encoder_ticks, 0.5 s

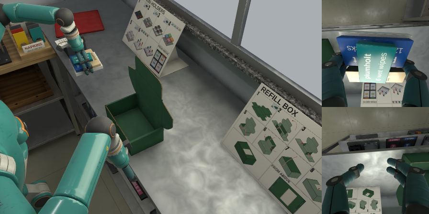R joints 151 107 -114 132 98 -78 -38, 417 -319 181, 23 1 -97, 0 100 1, 52, tips 0 -35 145, 12 35 146, -12 34 147. L joints 104 89 -66 112 97 -87 -45, 499 303 163, 15 -1 -99, 7 100 0, 119, tips 0 66 147, 12 -70 147, -12 -69 148. Torso joints 390. Base. Camera 266 -779 948, 35 60 -72, 86 -51 0
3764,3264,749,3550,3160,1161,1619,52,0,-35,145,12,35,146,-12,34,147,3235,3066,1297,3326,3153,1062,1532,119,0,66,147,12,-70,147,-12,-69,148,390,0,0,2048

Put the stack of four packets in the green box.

3764,3264,749,3550,3160,1161,1619,53,0,-35,145,12,35,147,-12,34,146,3236,3066,1297,3326,3153,1061,1532,104,0,50,150,12,-62,149,-12,-52,152,390,-4,-19,2052
